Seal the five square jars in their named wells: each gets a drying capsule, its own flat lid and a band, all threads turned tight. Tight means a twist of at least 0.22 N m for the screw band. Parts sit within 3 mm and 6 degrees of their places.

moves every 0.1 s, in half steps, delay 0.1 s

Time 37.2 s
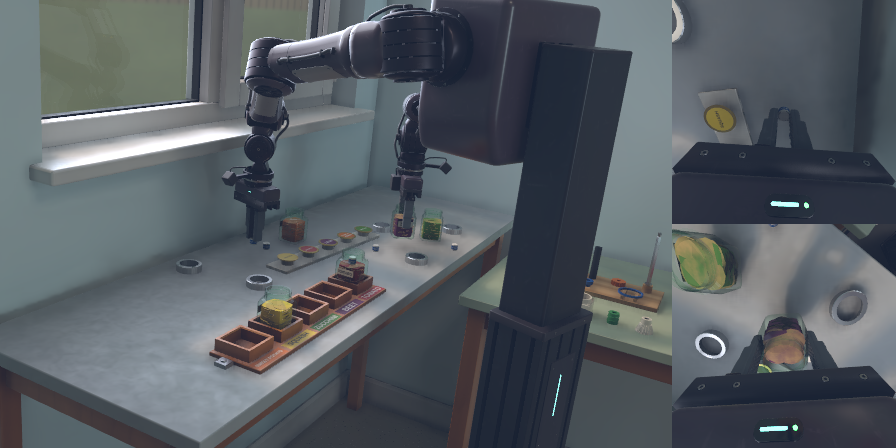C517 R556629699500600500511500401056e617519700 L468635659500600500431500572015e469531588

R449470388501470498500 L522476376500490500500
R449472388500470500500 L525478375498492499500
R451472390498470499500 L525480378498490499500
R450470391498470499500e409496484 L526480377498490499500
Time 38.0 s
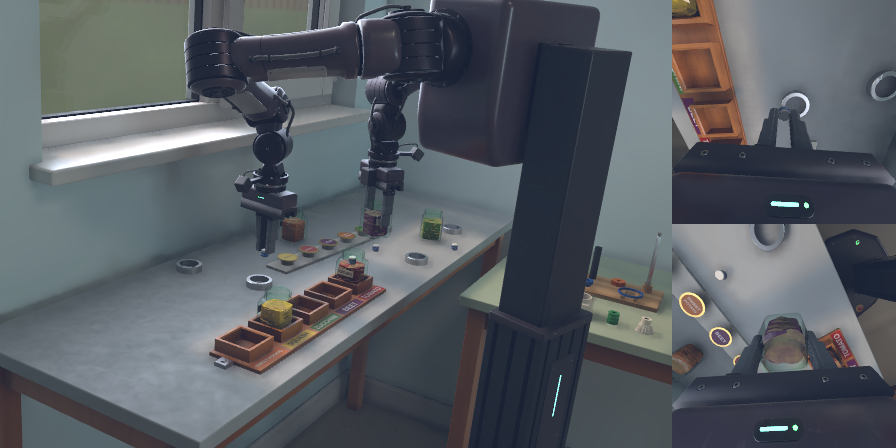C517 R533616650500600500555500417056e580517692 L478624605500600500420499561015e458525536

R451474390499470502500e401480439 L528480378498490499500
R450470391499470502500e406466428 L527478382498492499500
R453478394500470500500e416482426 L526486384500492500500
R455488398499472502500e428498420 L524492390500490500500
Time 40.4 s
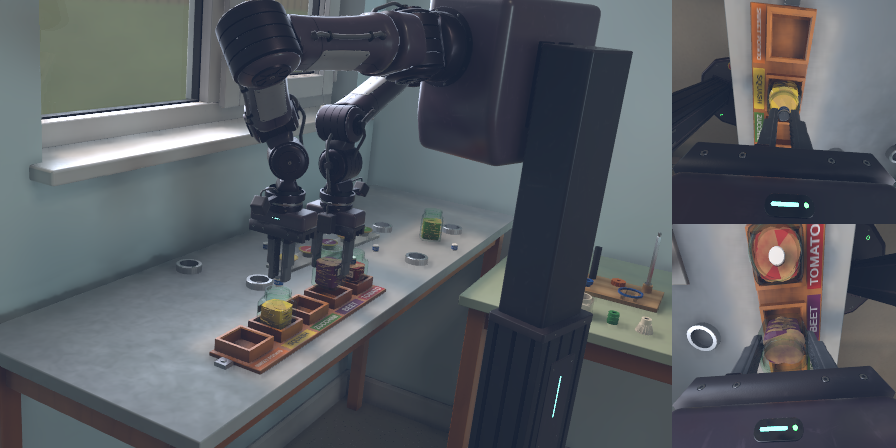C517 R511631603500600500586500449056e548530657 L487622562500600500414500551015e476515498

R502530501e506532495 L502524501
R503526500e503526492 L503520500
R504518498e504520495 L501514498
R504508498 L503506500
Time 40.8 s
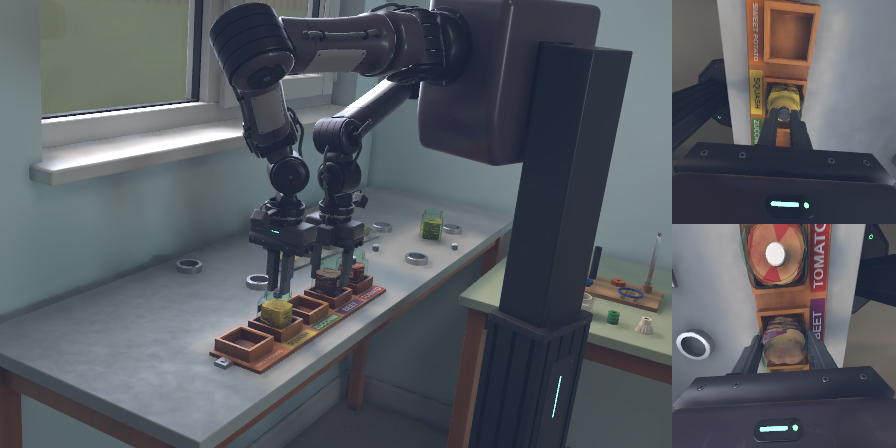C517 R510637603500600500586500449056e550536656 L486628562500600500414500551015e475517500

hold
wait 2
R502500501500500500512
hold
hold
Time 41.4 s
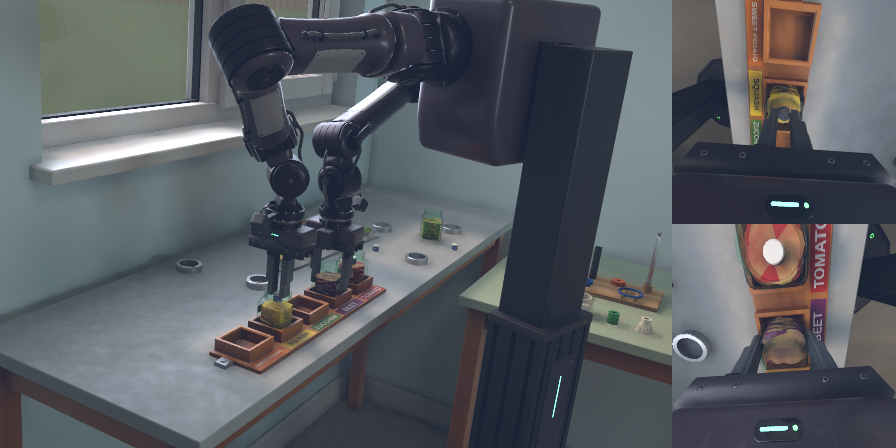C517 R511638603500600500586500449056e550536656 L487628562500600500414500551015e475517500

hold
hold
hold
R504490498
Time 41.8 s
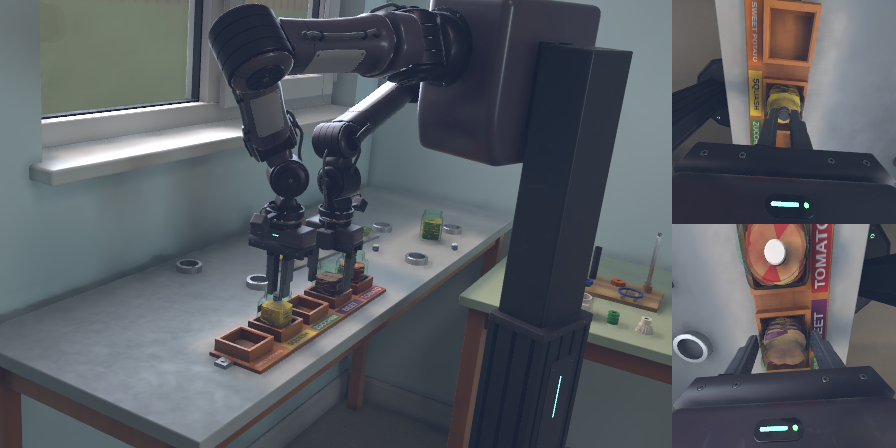C517 R510638603500600500586500449068e550536656 L486628562500600500414500551015e475517500

R504476498
R503456502
R502432504
R500422513500502500500
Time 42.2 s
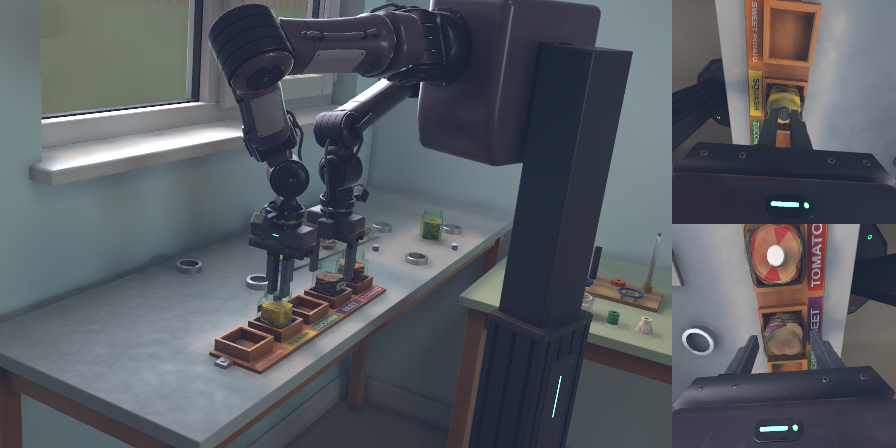C517 R510628603500600500586500449068e550532659 L486628562500600500414500551015e475517500

R499424524500504500500e505456526
R495446549500506500500e509446532
R490476576500510500500e516458538
R486502595498514499500e526484542
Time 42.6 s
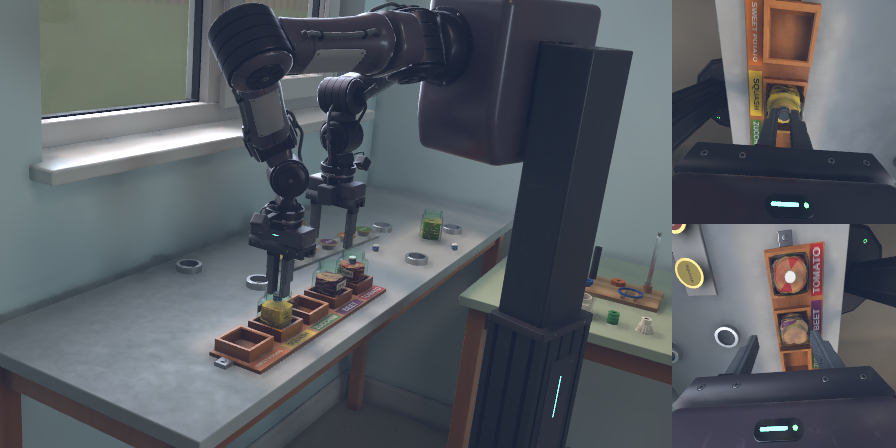C517 R509617614499600500583501445068e552522667 L486628562500600500414500551015e475517501

R485520602498514499500e530502540
R484530603500514500500e529508535
R486536600500514500500e525512527
R486540597502514501500e521520521
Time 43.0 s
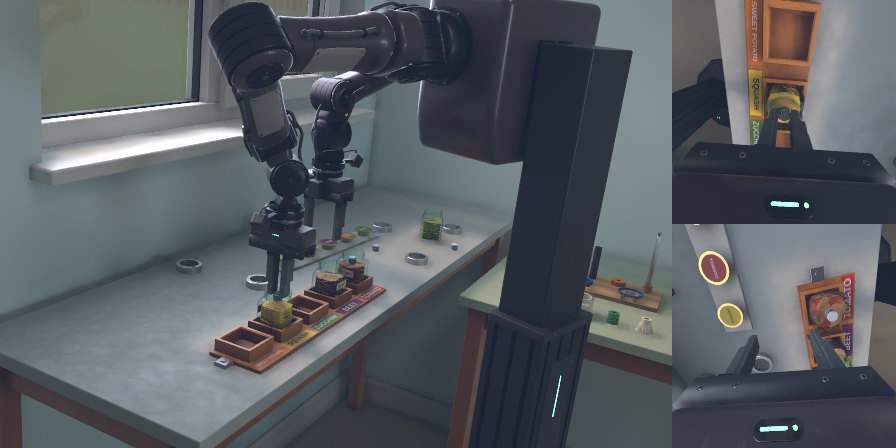C517 R505623637500600500577499436068e559523675 L486628562500600500414500551015e474516501

R485542599502514501500e522526517
R487542596500512500500e516526509
R485540592500512500500e506520499
R489536577502512501500e501518496 L503500500
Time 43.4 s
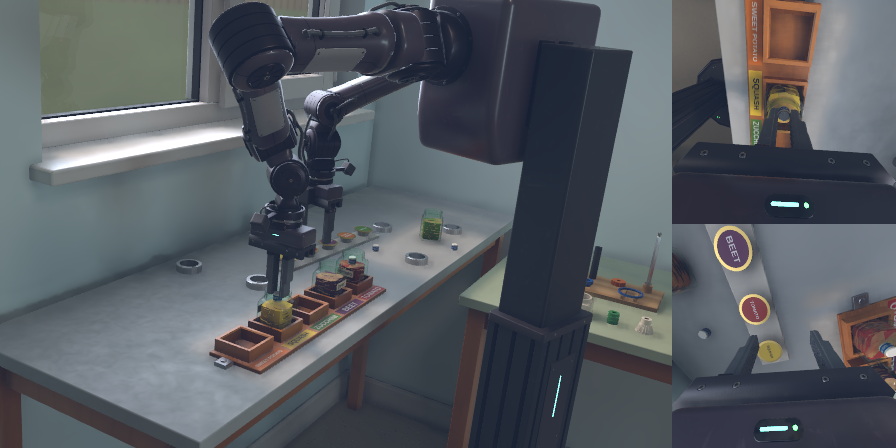C517 R501633658501600500570499429068e563528678 L486628562500600500414500551015e475517500

R493524552500508503500
R497512530
R502502511502502501500
hold
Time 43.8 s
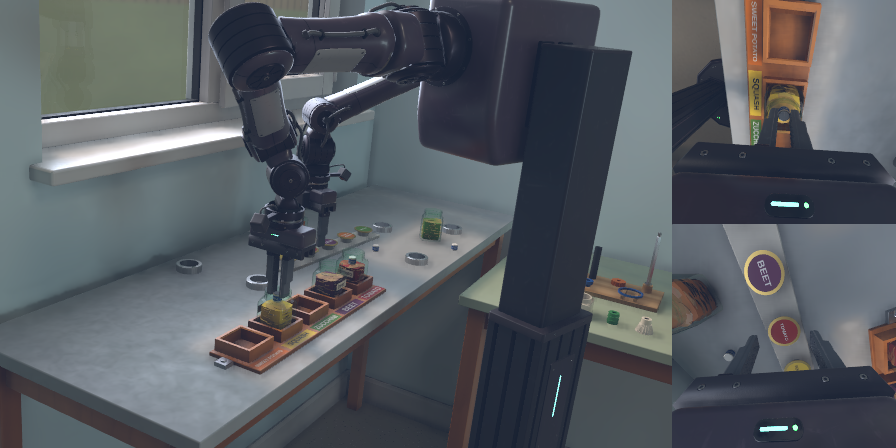C517 R499637666500600500567500426068e563530678 L486628562500600500414500551015e475517500

R503498500500500500500
hold
hold
R503498500500500500494 L503498500500500500510
L503498500500500500503
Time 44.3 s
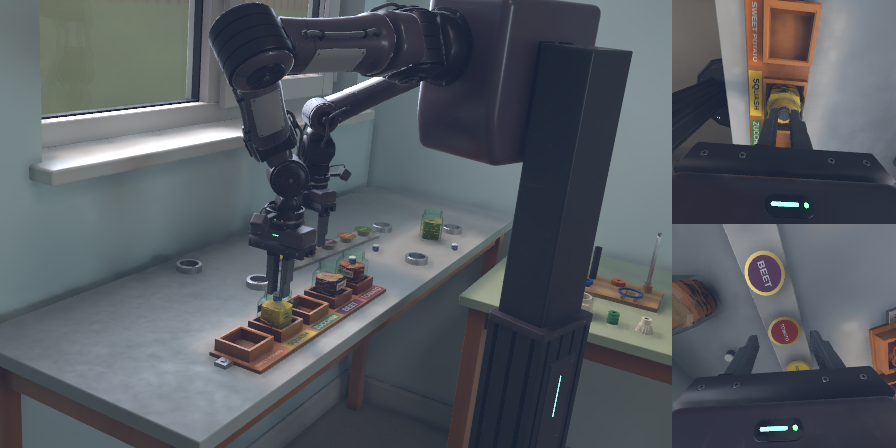C517 R499637666500600500567500426068e563530677 L486628562500600500414500551015e475517500

hold
hold
hold
hold
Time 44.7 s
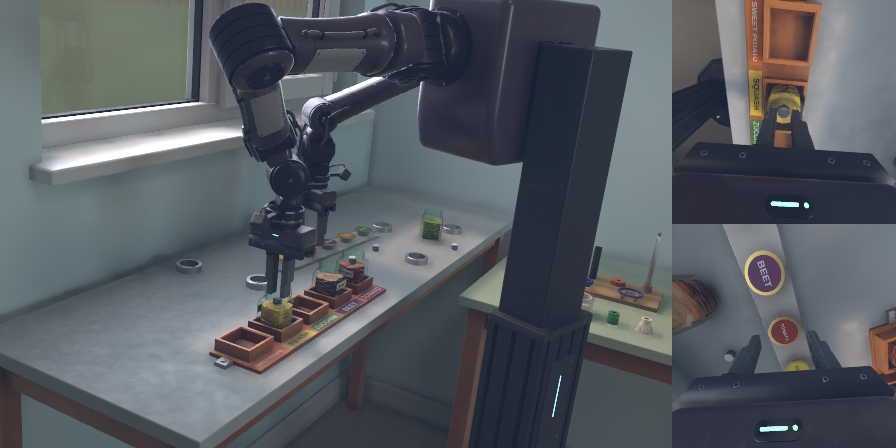C517 R499637666500600500567500426062e563530677 L486628562500600500414500551018e475517500

R504506501
R504520501
R506526499
R503520500
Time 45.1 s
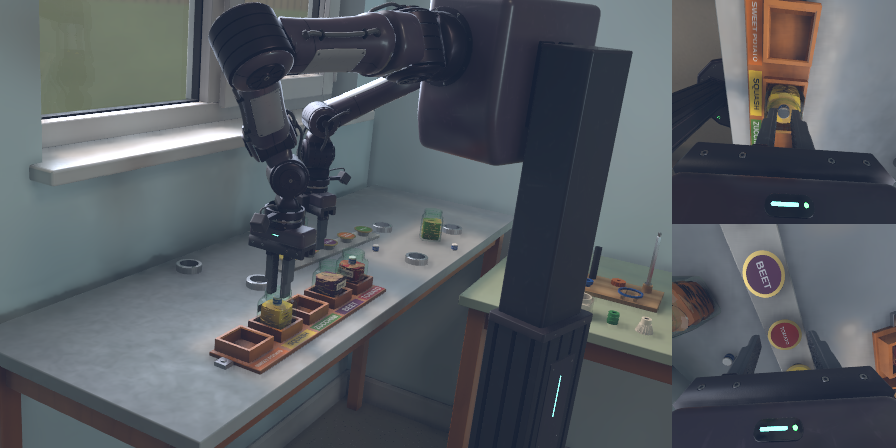C517 R500641667500600500567500426062e562532676 L486628562500600500414500551018e475517500

R503512500
hold
hold
R503498500
hold
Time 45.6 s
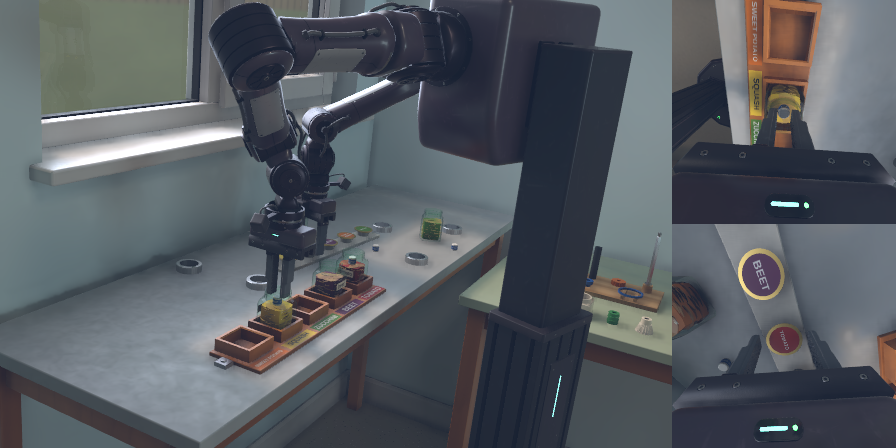C517 R499642667500600500567500426062e562533676 L486628562500600500414500551018e475517500

R503498500500500500482 L503498500500500500493
hold
R503498500
L503498500500500500504
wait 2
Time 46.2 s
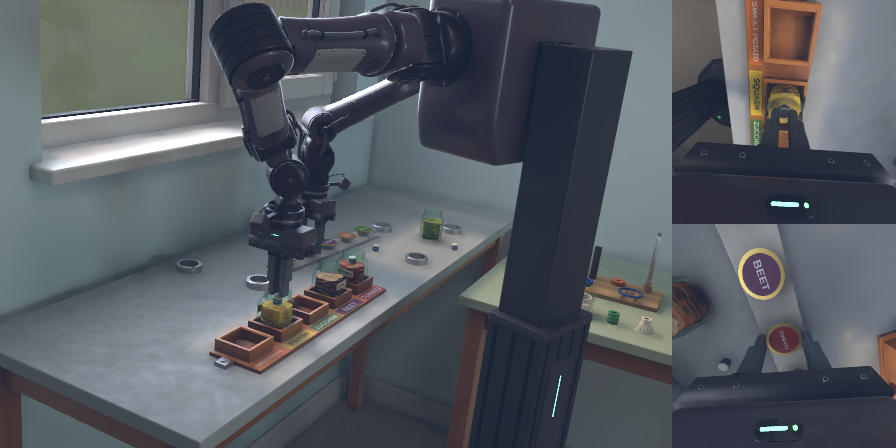C517 R499642667500600500567500426047e562533676 L487628562500600500414500551011e475517500

R503490500 L503492500
R504476498500500500496 L503476500
R511460486500498500500 L503466500
R524446463500492500500 L503466500
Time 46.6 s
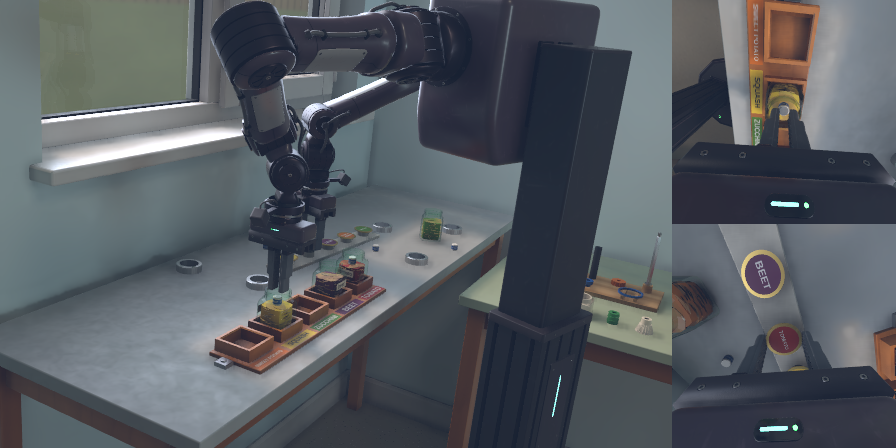C517 R500638665500600500568500426046e563531678 L486624562500600500414500551012e476515498

R535442441500488500500 L503474500
R546446420500484500500e512470517
R552454406500482500500e506476509
R554460403500480500500e497484500
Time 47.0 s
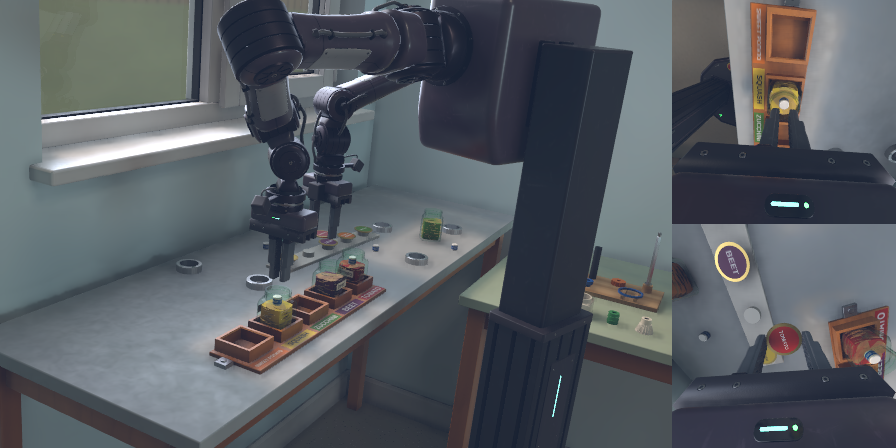C517 R509626648499600500576501435046e567524682 L486621562500600500414500551012e478514497

R554468403498480499500e487492490
R554480403498480499500e481500483
R550492415498484499500e477506477
R535498438500488500500
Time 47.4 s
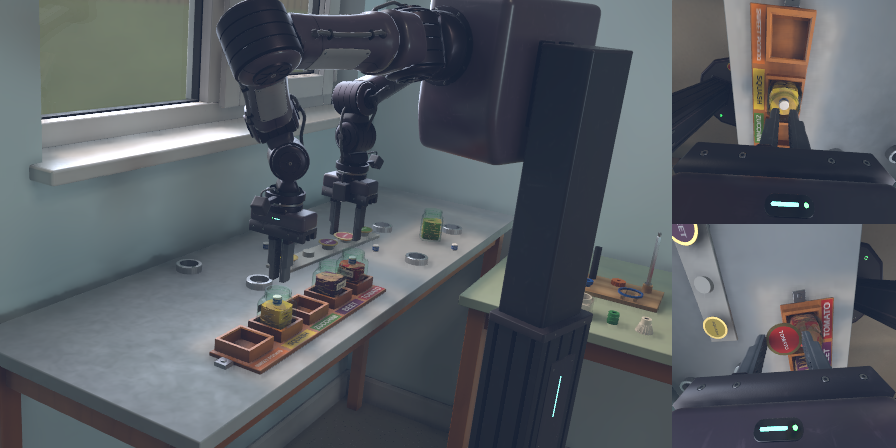C517 R519621630500600500584500446046e565523681 L486621562500600500414500551012e477515497

R521500466500492500500
R510500487
hold
hold
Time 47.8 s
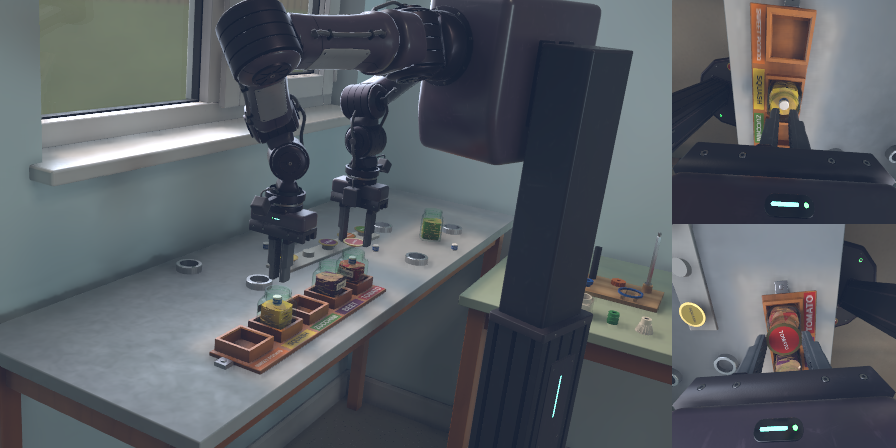C517 R522621623500600500586500449046e562524678 L486621562500600500414500551012e477515498

R503510500
R503520500
R503518500 L503498500
R503512500
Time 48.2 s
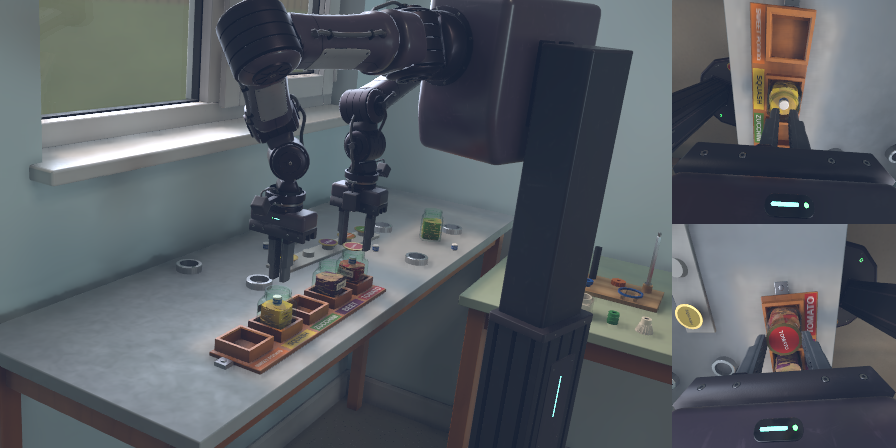C517 R522624623500600500586500449046e562526678 L486621562500600500414500551012e477514498

R503506500
R503502500
hold
hold
R503498500500500500514 L503498500500500500540
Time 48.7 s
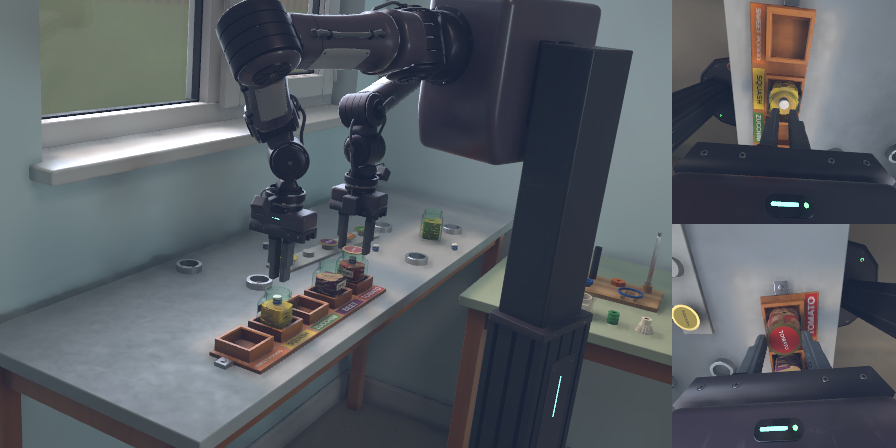C517 R523626623500600500586500449046e562526677 L486621562500600500414500551012e477515498

L503498500500500500540
L503498500500500500540
L503498500500500500540
L503498500502500501540
L503500500500500503529
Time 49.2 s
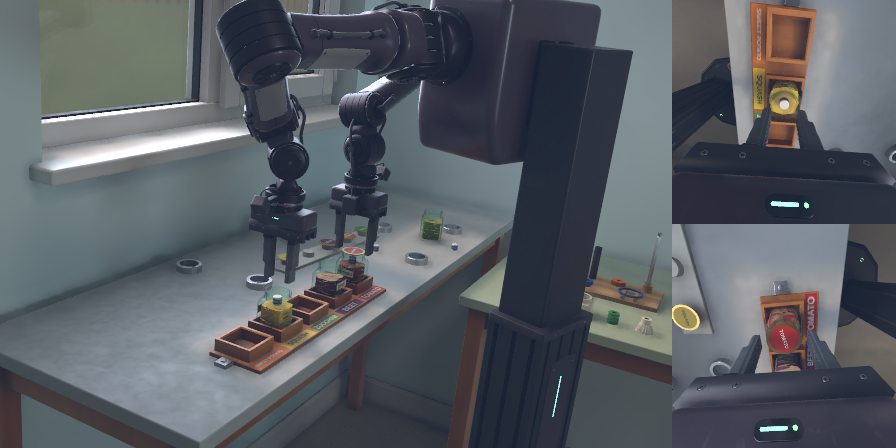C517 R522625623500600500586500449060e562526677 L486621562500600501414500551047e478514497

hold
L503498500
hold
hold
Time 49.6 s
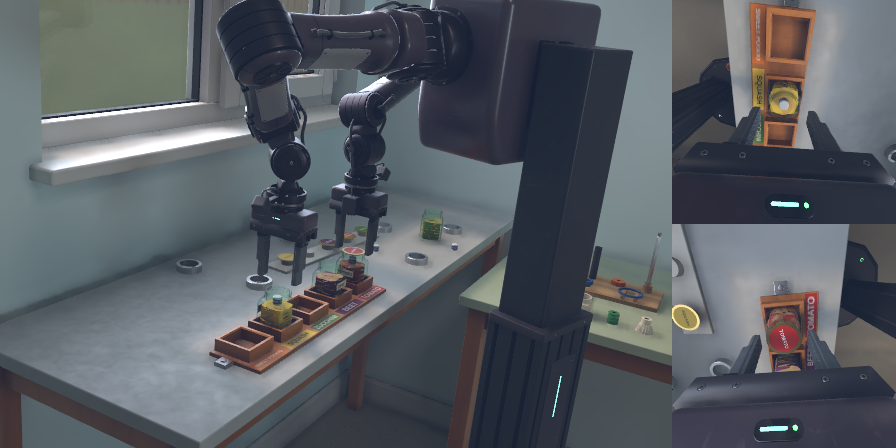C517 R522625623500600500586500449060e562526677 L486621562499600500414499551062e477514497

R504496501 L503496500
R505486504 L503486502
R510474510 L503476510
R528472529500504500500 L503474535500504500500
